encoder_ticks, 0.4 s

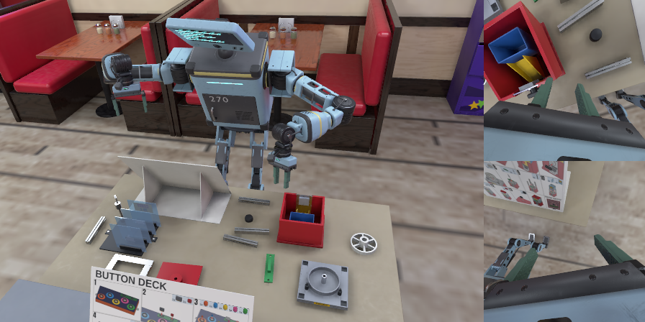R joints 104 80 -48 127 103 -106 23, 375 -372 346, 16 7 -98, 41 -91 1, 110. L joints 95 60 -75 111 68 -82 13, 516 316 148, 24 1 -97, -57 -80 -15, 45. Torso joints 416. Base. Camera 1639 465 1074, -78 -21 -58, -23 97 -5
3232,2962,1496,3490,3218,843,2314,110,3129,2734,1200,3308,2827,1111,2200,45,416,0,0,2048

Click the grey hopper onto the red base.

3234,2962,1498,3490,3220,841,2314,110,3144,2629,1225,3178,2916,994,2483,45,416,0,0,2048
